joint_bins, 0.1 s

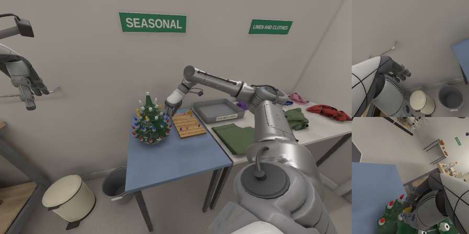R joints 53 83 -37 100 125 -74 -76, 600 -385 222, 29 6 -95, -16 99 1, 2, tips 17 42 134, 27 63 136, 7 57 133, -11 47 60. L joints 105 51 -59 86 -101 96 -124, 628 72 444, 0 0 -100, -100 0 0, 104, tips 9 10 133, 25 -112 135, 6 -113 135, -11 -113 131. Torso joints 665. Base. Head -37 33. Camera 126 -56 584, 67 -51 -55, -61 -80 0

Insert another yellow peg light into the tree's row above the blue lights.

133 122 129 129 122 129 128 0 128 126 130 128 130 129 128 128 128 128 128 128 128 128 128 128 128 128 128 255 128 128 128 128 128 128 128 128 128 128 128 128 128 128 128 128 128 128
